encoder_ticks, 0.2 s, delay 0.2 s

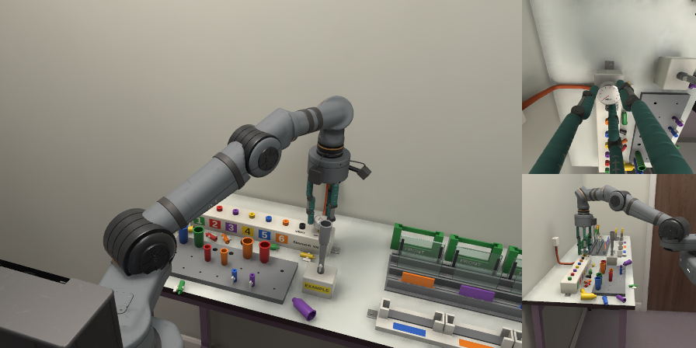R joints -11 43 61 33 -33 104 162, 644 -232 911, 0 0 -100, -72 -69 0, 44. Torso joints 701. Base. Camera -390 -394 1641, 82 27 -50, 32 -95 2
1920,2535,2743,2419,1678,3233,3891,44,701,0,0,2048

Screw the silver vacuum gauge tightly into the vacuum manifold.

1928,2526,2743,2418,1679,3239,3888,54,701,0,0,2048
